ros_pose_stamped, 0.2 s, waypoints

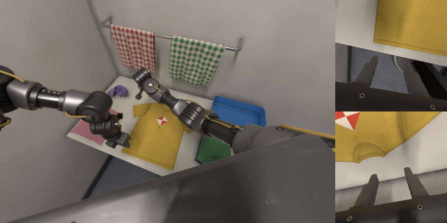R 671 -67 171, 31 -22 -93, 58 82 0, 50. L 377 143 172, 0 0 -100, -58 -82 0, 50. Base. Head -15 56. Camera 119 -18 767, 54 -14 -83, -26 -97 0
right_pose: {position: {x: 0.6706, y: -0.0671, z: 0.1707}, orientation: {x: 0.297, y: 0.935, z: -0.060, w: 0.183}}
right_gripper: {position: 0.0500}
left_pose: {position: {x: 0.3765, y: 0.1428, z: 0.1717}, orientation: {x: -0.953, y: 0.302, z: 0.000, w: 0.002}}
left_gripper: {position: 0.0500}
base: {forward: 0.0000, left: 0.0000, turn_left: 0.000}
head: {pan: -0.261, tilt: 0.977}

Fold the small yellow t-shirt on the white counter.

right_pose: {position: {x: 0.6706, y: -0.0671, z: 0.1507}, orientation: {x: 0.296, y: 0.936, z: -0.058, w: 0.182}}
left_pose: {position: {x: 0.3765, y: 0.1428, z: 0.1517}, orientation: {x: -0.953, y: 0.302, z: -0.001, w: 0.002}}
base: {forward: 0.0009, left: 0.0000, turn_left: 0.000}
head: {pan: -0.260, tilt: 0.976}
